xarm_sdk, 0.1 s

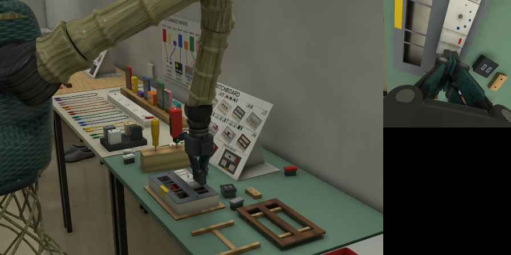R 564 -286 89, 0 0 -100, 98 -21 0, 0. Base. Camera -431 -1473 789, 60 73 -32, 77 -64 -2
arm.set_servo_cartesian([564.2, -286.4, 88.7, -179.9, 0.1, 77.8])
arm.set_gripper_position(0)
base.move(0.0, 0.0, 0.0)

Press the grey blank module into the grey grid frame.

arm.set_servo_cartesian([579.7, -323.1, 102.4, -179.9, 1.7, 80.3])
arm.set_gripper_position(205)
base.move(0.1, 0.0, 0.0)
